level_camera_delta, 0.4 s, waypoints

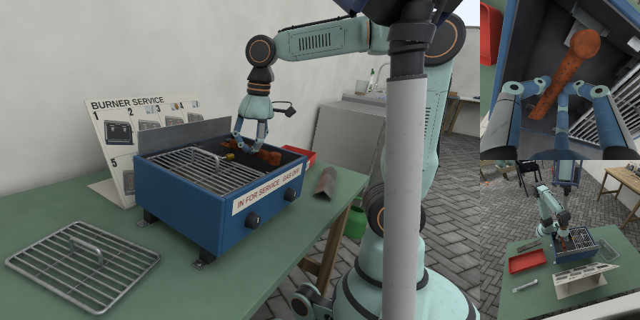R 56 239 709, 0 100 0, -64 0 -77, 17, tips 0 -24 146, 8 11 142, -7 11 142. Base. Camera 1173, 3 36 93, 100 -10 0

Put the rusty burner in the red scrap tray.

R523425547499524500486t500516493i495491496m504491495
